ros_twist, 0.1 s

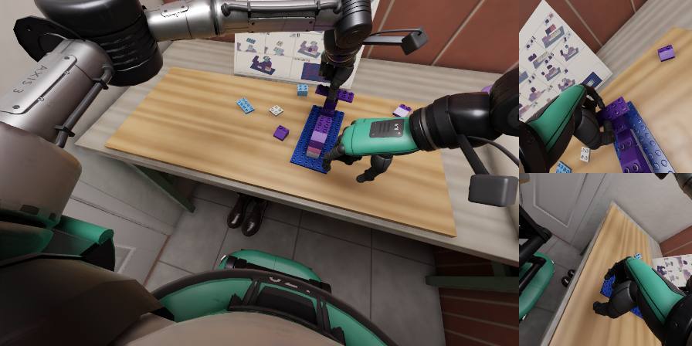R 355 -87 95, 1 0 -100, 15 99 1, 33, tips 15 14 125, 15 80 125, 6 43 74, -10 40 66, -21 39 60. L 587 -50 92, -6 2 -100, -99 15 6, 15, tips 17 -26 107, 17 -68 108, 6 -45 63, -10 -43 56, -22 -42 51. Base. Camera 141 19 421, 46 16 -87, 25 -97 -4

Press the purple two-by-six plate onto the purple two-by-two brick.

right_twist: {linear: {x: 0.000, y: 0.000, z: 0.000}, angular: {x: 0.00, y: 0.00, z: 0.00}}
right_gripper: {position: 0.033}
right_thumb: {thumb_x: 0.000, thumb_y: 0.000, thumb_z: 0.000}
right_index: {index_x: 0.000, index_y: 0.000, index_z: 0.000}
right_middle: {middle_x: 0.000, middle_y: 0.000, middle_z: 0.000}
right_ring: {ring_x: 0.000, ring_y: 0.000, ring_z: 0.000}
right_little: {little_x: 0.000, little_y: 0.000, little_z: 0.000}
left_twist: {linear: {x: 0.001, y: -0.002, z: -0.014}, angular: {x: 0.00, y: 0.00, z: 0.00}}
left_gripper: {position: 0.000}
left_thumb: {thumb_x: 0.000, thumb_y: 0.010, thumb_z: 0.005}
left_index: {index_x: 0.000, index_y: -0.010, index_z: 0.005}
left_middle: {middle_x: 0.000, middle_y: 0.000, middle_z: 0.000}
left_ring: {ring_x: 0.000, ring_y: 0.000, ring_z: 0.000}
left_little: {little_x: 0.000, little_y: 0.000, little_z: 0.000}
cmd_vel: {linear: {x: 0.000, y: 0.000}, angular: {z: 0.00}}
